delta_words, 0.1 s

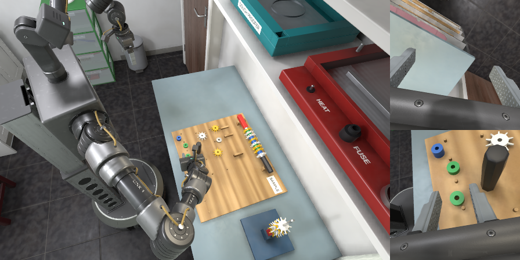R -22 957 485, -18 64 75, 97 0 24, 42. L -320 683 887, 0 100 0, -54 0 84, 110. Base. Camera 1017, 1 83 55, 100 -1 0

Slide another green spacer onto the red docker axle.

R left 3 down 2 away 2 tipaway 0 L right 0 B500500500
